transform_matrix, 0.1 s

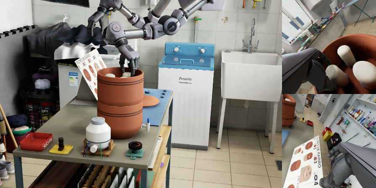R 529 -349 386, 0 0 -100, 94 34 0, 67, tips 15 6 124, 24 88 126, 5 88 125, -11 40 66, -27 37 59. L 594 332 291, 0 0 -100, 43 -90 0, 29, tips 15 -15 125, 23 -75 126, 5 -43 74, -11 -40 66, -27 -38 59. Base. Camera 1310 2031 754, -40 -87 -29, -91 41 2
right matrix: -0.345 0.939 0.000 0.529 0.939 0.345 -0.005 -0.349 -0.004 -0.002 -1.000 0.386; gripper: 0.067; thumb: 0.015 0.006 0.124; index: 0.024 0.088 0.126; middle: 0.005 0.088 0.125; ring: -0.011 0.040 0.066; little: -0.027 0.037 0.059
left matrix: 0.904 0.427 -0.001 0.594 0.427 -0.904 0.000 0.332 -0.001 0.000 -1.000 0.291; gripper: 0.029; thumb: 0.015 -0.015 0.125; index: 0.023 -0.075 0.126; middle: 0.005 -0.043 0.074; ring: -0.011 -0.040 0.066; little: -0.027 -0.038 0.059
base: 0.000 0.000 0.000

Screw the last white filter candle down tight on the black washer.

right middle: 0.005 0.087 0.125; ring: -0.012 0.040 0.065
left matrix: 0.941 0.339 -0.001 0.594 0.339 -0.941 0.000 0.332 -0.001 0.000 -1.000 0.289; gripper: 0.013; thumb: 0.016 -0.025 0.124; index: 0.022 -0.064 0.124; middle: 0.005 -0.043 0.073
